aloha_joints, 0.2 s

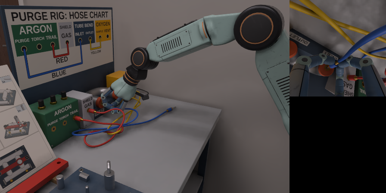R joints 4 14 89 13 30 -109, 640 -20 54, 56 6 -83, -11 99 0, 7, tips 0 -16 134, 5 6 132, -5 9 132. Torso joints 82. Base. Camera 143 628 419, 44 -82 -36, -88 -48 2
[0.072, 0.246, 1.560, 0.223, 0.529, -1.903, 0.05, 0.000, -0.016, 0.134, 0.005, 0.006, 0.132, -0.005, 0.009, 0.132, 0.082, 0.000, 0.000, 0.000]

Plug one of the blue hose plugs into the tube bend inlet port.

[0.076, 0.242, 1.604, 0.350, 0.393, -2.032, 0.12, 0.000, 0.007, 0.115, -0.021, -0.012, 0.103, 0.016, -0.009, 0.105, 0.082, 0.000, 0.000, 0.000]
